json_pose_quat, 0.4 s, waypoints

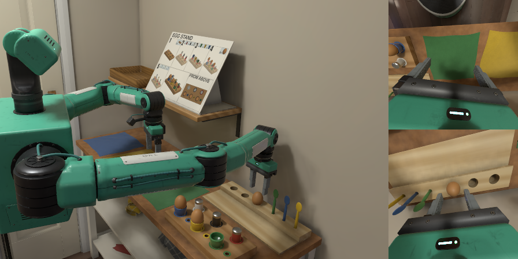R 790 -61 96, -1 0 -100, -22 98 0, 54. L 460 200 178, 0 0 -100, 0 100 0, 110. Base. Camera 116 -977 741, 38 86 -35, 92 -39 3
{"right": {"position": [0.790, -0.061, 0.096], "rotation": [0.003, 0.109, -0.994, -0.001], "gripper": 0.054}, "left": {"position": [0.460, 0.200, 0.178], "rotation": [0.001, 0.000, -1.000, 0.000], "gripper": 0.110}, "base": [0.000, 0.000, 0.000]}

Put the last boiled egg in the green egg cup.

{"right": {"position": [0.790, -0.062, 0.051]}}
